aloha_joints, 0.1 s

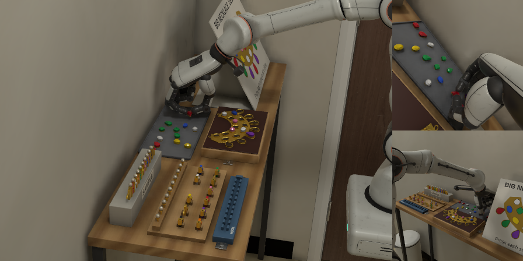R joints 10 6 107 5 35 -47, 657 -76 869, 4 -17 -98, 97 25 0, 0, tips 24 50 154, 26 81 157, 9 62 94, -14 58 84, -31 58 76. Torso joints 319. Base. Camera 338 1573 1685, 16 -87 -46, -98 -19 4
[0.183, 0.106, 1.870, 0.093, 0.611, -0.822, 0.00, 0.024, 0.050, 0.154, 0.026, 0.081, 0.157, 0.009, 0.062, 0.094, -0.014, 0.058, 0.084, -0.031, 0.058, 0.076, 0.319, 0.000, 0.000, 0.000]

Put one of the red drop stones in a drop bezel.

[0.131, 0.002, 1.931, -0.189, 0.634, -0.417, 0.00, 0.024, 0.053, 0.153, 0.026, 0.079, 0.156, 0.009, 0.062, 0.094, -0.014, 0.059, 0.084, -0.030, 0.058, 0.077, 0.319, 0.000, 0.000, 0.001]
